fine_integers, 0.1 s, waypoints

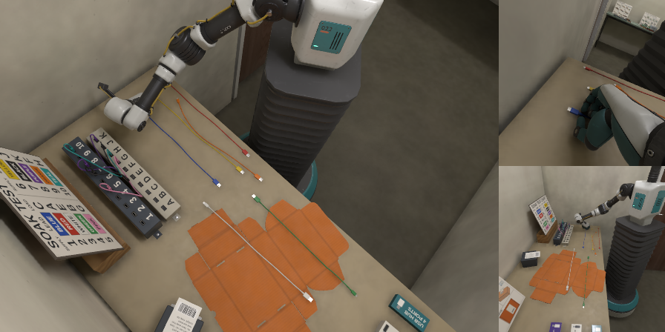R 116 -620 815, -19 -26 -95, -81 59 0, 3, tips 18 34 106, 18 61 107, 7 43 74, -10 40 66, -22 39 60. Base. Camera 834 -199 2041, -41 4 -91, -15 98 11
11638,-61986,81528,12869,-25292,2103,307,1780,3393,10566,1838,6082,10744,657,4317,7440,-966,4045,6639,-2156,3930,5971,0,0,0

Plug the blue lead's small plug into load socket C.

11618,-61963,81184,13043,-25246,2203,0,1780,3787,10672,1837,5576,10850,656,4319,7452,-967,4046,6652,-2045,3879,5976,2,-1,0
